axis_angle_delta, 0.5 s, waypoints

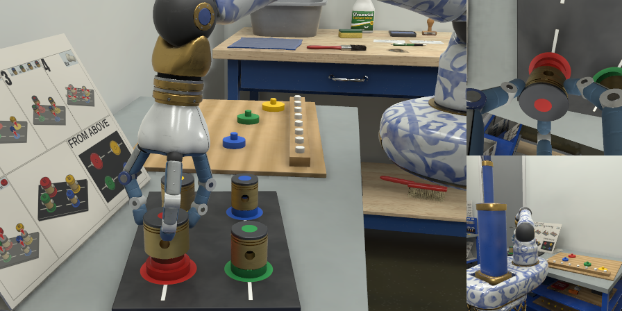R 516 515 83, 8 16 -98, -98 18 -5, 51, tips 0 -34 146, 30 17 146, -29 16 146. Base. Camera 314 1125 399, 18 -92 -34, -98 -19 0

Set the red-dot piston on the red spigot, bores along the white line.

position: 0.0 0.0 -1.2; rotation: -0.70 -0.12 -0.70 0.7; gripper: 3.7; thumb: 0.0 1.4 -0.4; index: -1.6 -1.2 -0.6; middle: 1.5 -1.1 -0.6
base: 0.0 0.0 0.0
